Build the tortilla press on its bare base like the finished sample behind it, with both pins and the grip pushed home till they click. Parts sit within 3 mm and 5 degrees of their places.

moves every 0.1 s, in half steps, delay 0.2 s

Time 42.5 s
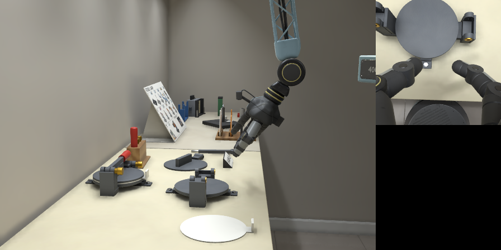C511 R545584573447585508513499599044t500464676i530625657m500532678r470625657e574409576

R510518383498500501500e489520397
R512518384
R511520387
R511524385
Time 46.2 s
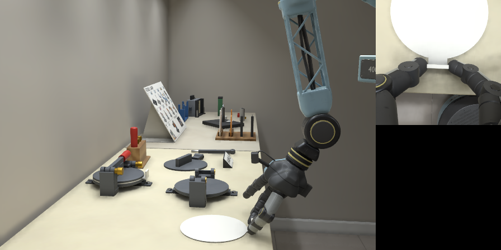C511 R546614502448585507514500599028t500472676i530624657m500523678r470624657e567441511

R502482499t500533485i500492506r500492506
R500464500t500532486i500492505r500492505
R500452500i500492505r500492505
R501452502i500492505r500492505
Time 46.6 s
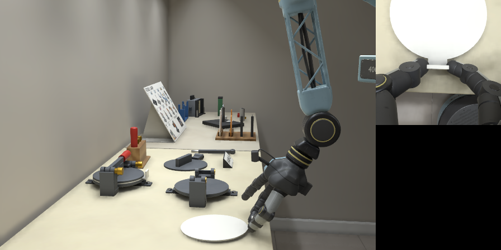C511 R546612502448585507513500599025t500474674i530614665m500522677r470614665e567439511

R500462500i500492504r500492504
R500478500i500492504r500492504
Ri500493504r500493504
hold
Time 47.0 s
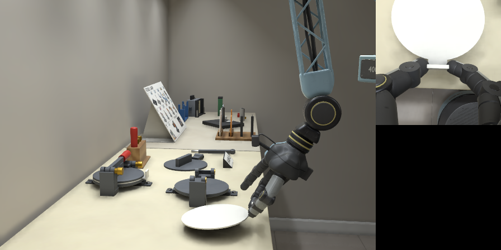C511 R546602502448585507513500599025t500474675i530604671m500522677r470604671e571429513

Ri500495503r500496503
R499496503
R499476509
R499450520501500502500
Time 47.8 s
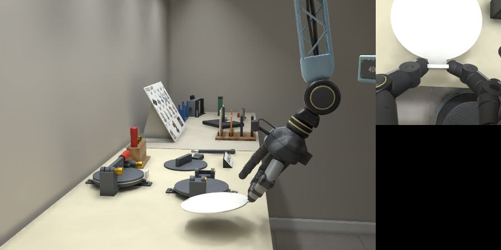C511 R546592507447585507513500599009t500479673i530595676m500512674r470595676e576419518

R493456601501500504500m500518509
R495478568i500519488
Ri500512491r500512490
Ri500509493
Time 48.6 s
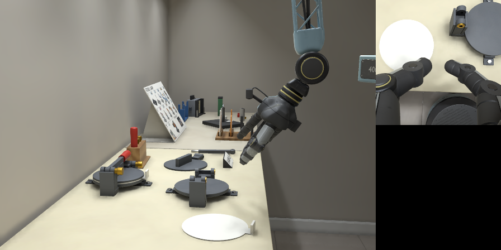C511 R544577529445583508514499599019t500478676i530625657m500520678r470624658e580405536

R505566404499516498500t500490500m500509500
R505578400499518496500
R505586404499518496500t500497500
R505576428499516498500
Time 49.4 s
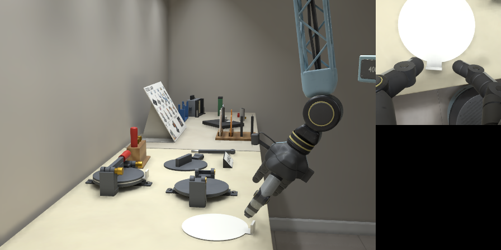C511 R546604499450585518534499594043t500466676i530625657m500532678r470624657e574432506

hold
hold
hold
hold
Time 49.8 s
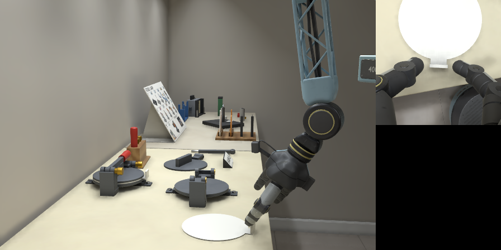C511 R546606498451585519535500594043t500466676i530625657m500532678r470624657e573433505

R499508503498502501500
R499518503
R499528503
R501530502
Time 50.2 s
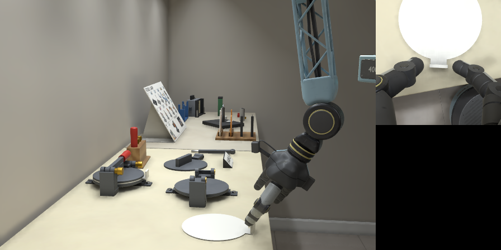C511 R546607499450585518535500594043t500466676i530625657m500532678r470624657e572435505

R500524500
R500516500
R500508500
hold
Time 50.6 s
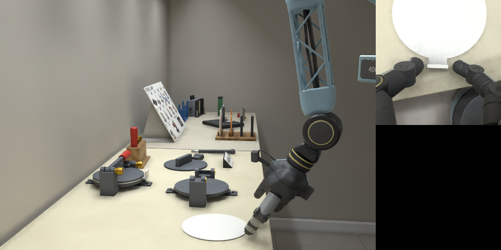C511 R546612499451585518535500594043t500466676i530625657m500532678r470624657e570439504

hold
Rt500502500m500499500
Rt500506500m500495500
Rt500509500m500492500
Rt500507500m500490500
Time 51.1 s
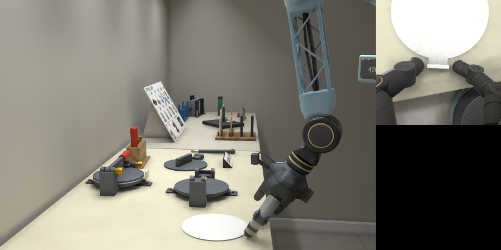C511 R546613499450585518535501594042t500466676i530625657m500532678r470624657e570441504

Rt500505500m500495500
Rt500501500m500499500
Rt500514495i500496503m500481493r500497503
Rt500526489i500493506m500463482r500494505
Rt500534483i500492506m500452471r500493506
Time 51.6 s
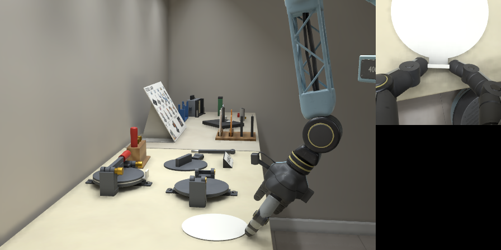C511 R546613499450585518535500594029t500473676i530624657m500525678r470624657e570440504

R501492502i500492506m500452472r500492506
R501480502t500533484i500492506m500452472r500492506
R500464500i500492505r500492506
R498452501t500532485i500492505r500492505
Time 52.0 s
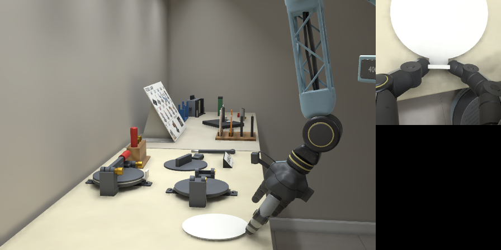C511 R546612499450585518535500594025t500476675i530615664m500524677r470616664e570440504

R500452500i500492505r500492505
R500462500i500492505r500492505
R500478500i500492504r500492505
Ri500492504r500492504
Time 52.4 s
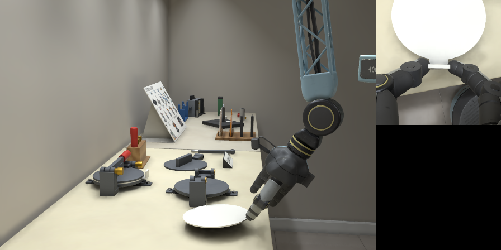C511 R546603499451585518535501594025t500476675i530605671m500524677r470606671e574431506

hold
Ri500496502
R498496501r500497501
R499474509501498502500
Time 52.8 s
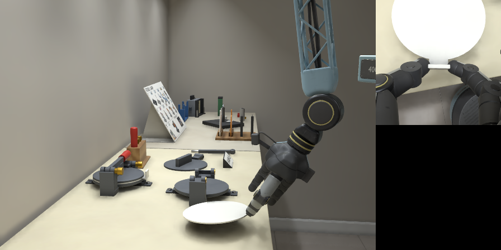C511 R546601499451585518535500594025t500476675i530597675m500524677r470597675e575429507

R499450522
R500426545501496502500
R497416565501492504500
R493422586501492504500
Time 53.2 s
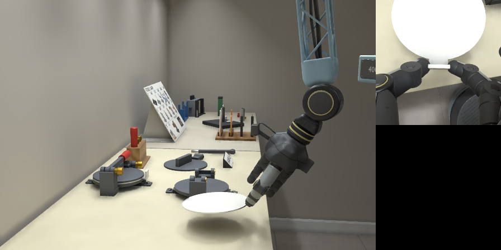C511 R545592504449584518534500594025t500476675i530595676m500524677r470595676e578419512

R493436601503492503500
R492454612503492503500
R492470616501492504500
R492486621502494506500
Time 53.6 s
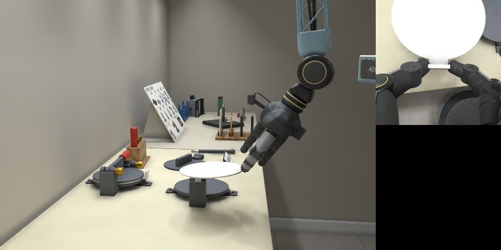C511 R544578524446583515527500596025t500476675i530595676m500524677r470595676e582405529

R492502622502494506500
R491518619501492504500
R491534614501492504500
R494552605501492504500
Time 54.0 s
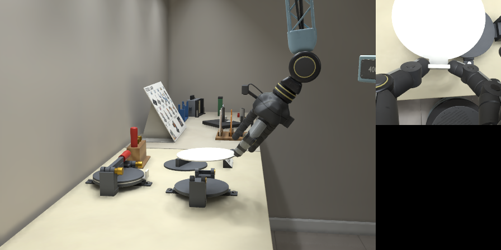C511 R542577547443581513523500597025t500476675i530595676m500524677r470595676e578404545

R496566587501494504500e442578575
R498562558501496504500e451574546
R499550530501496504500e463560527
R500532513e477540513
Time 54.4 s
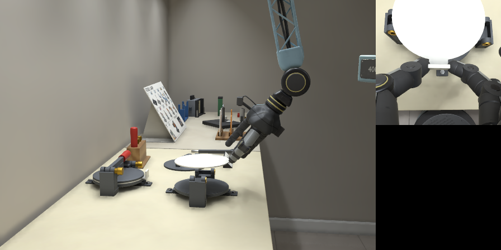C511 R541588567441580511517499598025t500476675i530595676m500524677r470595676e568416565

R500516506e489520506
hold
R501500502
hold
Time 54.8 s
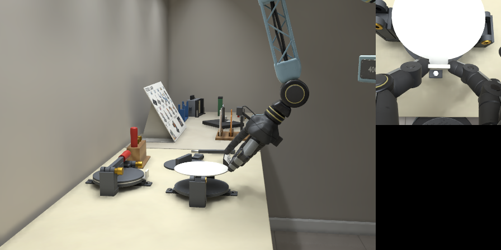C511 R541595570440579510516499599025t500476675i530595676m500524677r470595676e562425569

R500500500
hold
R501506497
R501514497
R501526497500498500500
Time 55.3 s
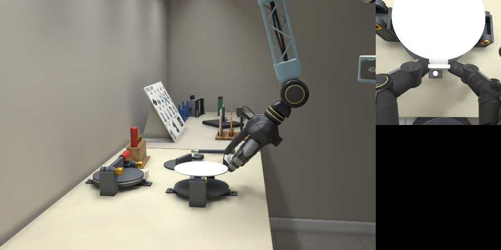C511 R541595570440579510516499599025t500476675i530595676m500524677r470595676e562426569

R501534497
R501538497
R502538499
R500530500
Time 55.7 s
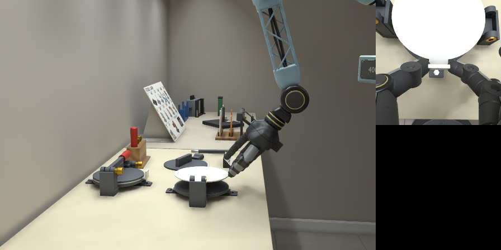C511 R541600570440579510515499599025t500476675i530595676m500524677r470595676e559431569

R500522500
R499516498
R501510497
hold
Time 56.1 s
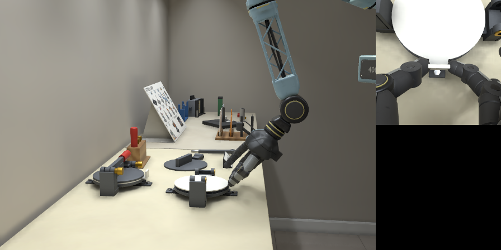C511 R541606569440579510515499599025t500476675i530595676m500524677r470595676e556439570

hold
R500502500
hold
Rt500524490m500461481
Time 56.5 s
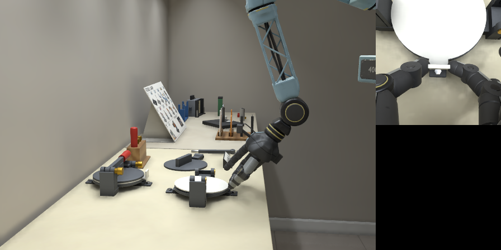C511 R541608569440579510515499599025t500476675i530595676m500524677r470595676e555440569

Rt500509497m500486495
Rt500499500m500500501
Rm500500501
Rt500499500m500500499
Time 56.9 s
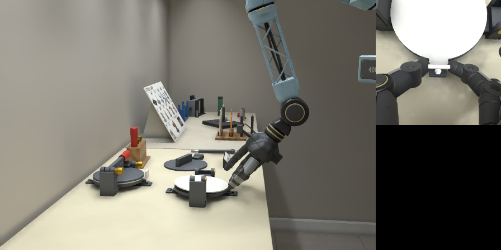C511 R541608569440579510515499599026t500475675i530595676m500524677r470595676e555440569

Rm500500499
Rt500497500m500502499
Rt500494500i500510495m500504500r500510495
Rt500493500i500517491m500505500r500519489
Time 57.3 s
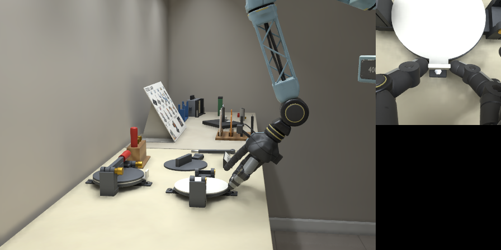C511 R541608569440579510515499599030t500473675i530595676m500527678r470595676e555441569

Rt500496500i500517490m500503500r500520488
Rt500498501i500516489r500518488
Ri500513490r500512491
Ri500510492r500507494
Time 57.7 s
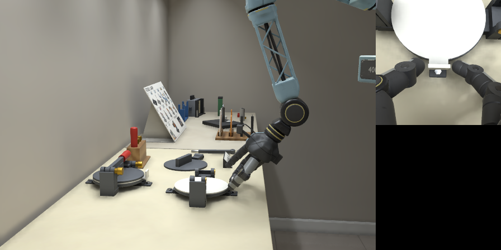C511 R541608569440579510515499599041t500467675i530612667m500531678r470614665e555441569

Rr500504497
Ri500503498
R500498500t500499500m500502501r500501499
R504486500
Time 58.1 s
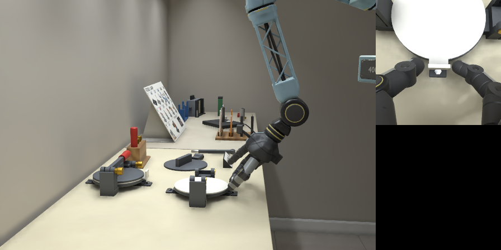C511 R541608569440579510515499599041t500467676i530624657m500531678r470624657e555441569

R508472504501498497500t500502500m500499500
R506454517501492497500t500505500m500495500
R502440533501482497500t500505500
R488440564500472496500t500505500m500495500e547422570
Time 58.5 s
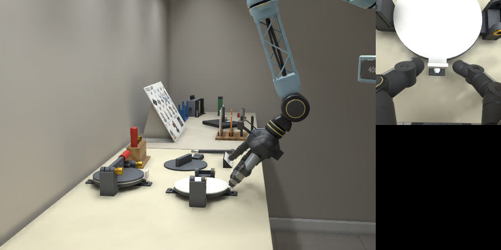C511 R542604570440580509514499599041t500467676i530625657m500532678r470624657e556437569

R472450591502466493500t500504499m500494499
R464466603502464493500t500514496i500497502m500479493r500495504
R460478605502464495500t500501500i500500499m500499500r500501500
R462486598502466495500
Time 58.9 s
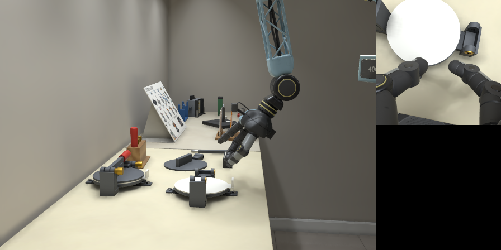C511 R538592584442582498493497600028t500473676i530624658m500524677r470624657e566422583

R463490590502470495500i500503498e550488601
R465492583502472495500e551496596
R469496571500476496500e545502586
R474498557500480496500
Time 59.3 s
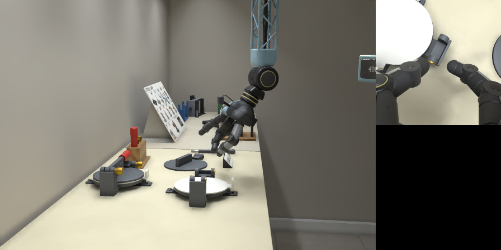C511 R530590604447584486469496595027t500474676i530626656m500524678r470625657e577417606

R479500546501482497500
R481498546501484497500
R480498548501484497500e533516560
R478500549501484497500e511514530
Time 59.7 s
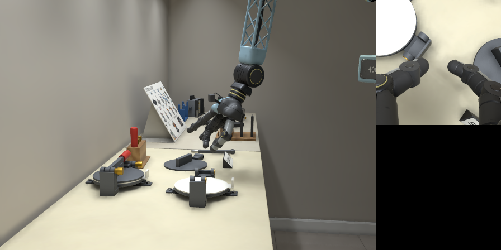C511 R525590616453586479455496589028t500473676i530624657m500524678r470625657e585418622

R477504547501484497500e483514494
R477504543501484497500e465514468
R478502544501484497500e461518463
R473504555501480497500e462528473
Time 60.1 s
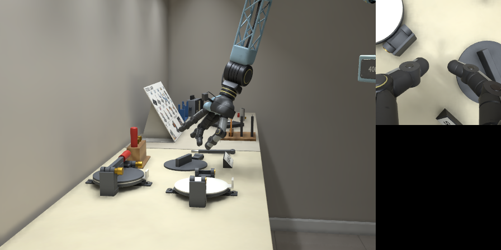C511 R520590626457587475444497583028t500473676i530624658m500524678r470625657e588421629

R461510579503472497500e456550486
R453520597502466495500e454572498
R452532599504464492500e455592510
R458540588504466494500
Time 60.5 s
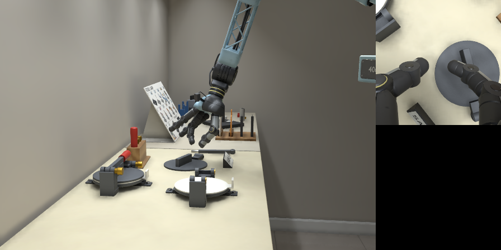C511 R513592641464588468430497572028t500473676i530624658m500524678r470625657e579428623

R470538562503472497500
R482534537502482499500
R487522518503490501500
R495510510503494501500
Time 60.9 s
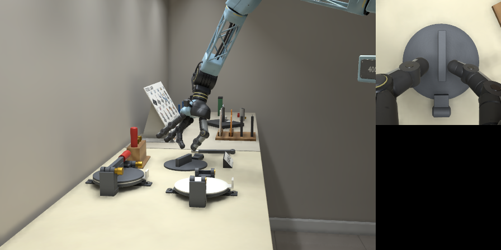C511 R505600657477590462415501553028t500473676i530624658m500524678r470625657e571448626

hold
R500502500
hold
hold
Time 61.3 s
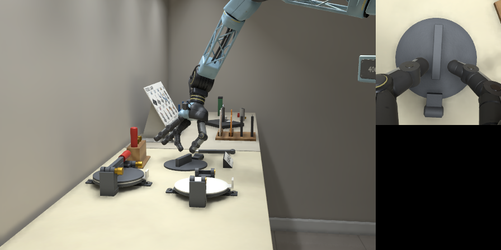C511 R504602659478590462413500550028t500473676i530624658m500524678r470625657e569453627

R501508497499502498500
R503520497
R500530496499502498500
R499532498e498524507
R501528497e500522511
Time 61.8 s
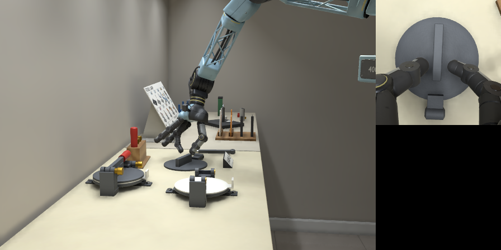C511 R505604658479590462414501551028t500473676i530624658m500524678r470625657e569455627

R502520499
R500510500
hold
hold
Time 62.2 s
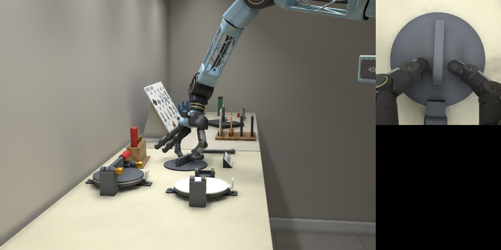C511 R505610658479590462414501551028t500473676i530624658m500524678r470625657e568459628

Rt500502500m500499500
Rt500505500m500495500
hold
Rt500505500m500495500
Rt500505500m500495500
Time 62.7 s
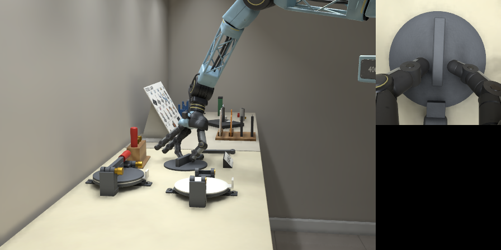C511 R505611658479590462414501551025t500475676i530624658m500523678r470625657e568460628

Rt500505500m500495500
Rt500500501m500495500
Rt500505498m500492497r500499501
Rt500518492i500497502m500474487r500494505
